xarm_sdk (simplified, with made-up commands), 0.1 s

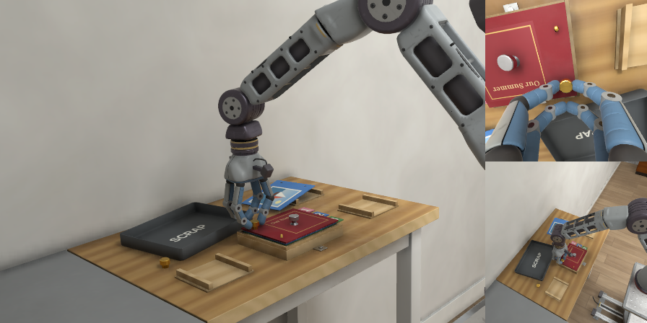R 850 155 56, -1 0 -100, 14 99 -1, 15, tips 19 -15 146, 18 16 147, -18 6 143, -18 -6 143. Base. Camera -68 998 492, 72 -65 -24, -68 -73 -6
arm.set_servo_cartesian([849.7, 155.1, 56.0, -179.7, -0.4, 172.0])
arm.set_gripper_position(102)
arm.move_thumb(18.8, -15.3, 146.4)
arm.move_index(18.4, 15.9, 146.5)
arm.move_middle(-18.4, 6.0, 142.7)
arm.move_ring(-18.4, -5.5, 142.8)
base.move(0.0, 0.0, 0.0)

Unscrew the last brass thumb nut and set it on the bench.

arm.set_servo_cartesian([847.2, 164.4, 57.1, -180.2, -0.2, 203.8])
arm.set_gripper_position(1)
arm.move_thumb(18.7, -0.8, 139.9)
arm.move_index(18.4, -4.6, 137.6)
arm.move_middle(-18.4, -2.8, 138.4)
arm.move_ring(-18.4, 3.3, 138.4)
base.move(-0.1, 0.0, 0.0)
